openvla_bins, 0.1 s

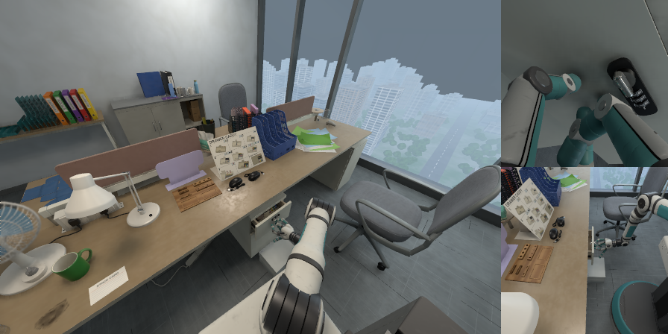R 166 392 1147, -61 -22 76, 78 -38 51, 27, tips 0 -20 147, -20 7 93, 13 18 146, -13 18 147, -117 -38 125. Base. Camera 1551, 0 -80 -60

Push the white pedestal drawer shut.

123 124 133 128 128 128 43 128 128 128 128 128 128 128 128 128 128 128 128 128 128 128 128 128 128
